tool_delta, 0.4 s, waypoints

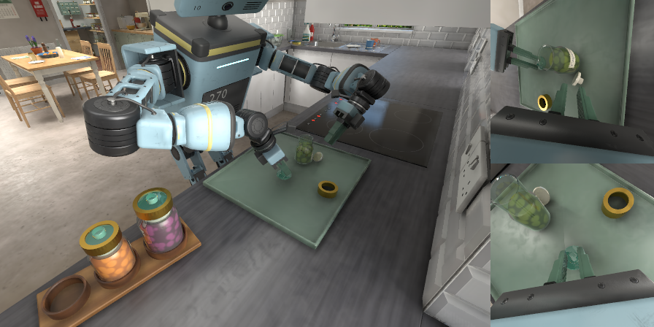R 115 435 592, 52 84 17, 29 1 -96, 20. L 277 389 688, -56 79 -23, 65 60 47, 20. Base. Camera 1381, -1 57 82, 100 2 0

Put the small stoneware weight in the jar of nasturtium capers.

R500500500500500500494 L498507509496493512500
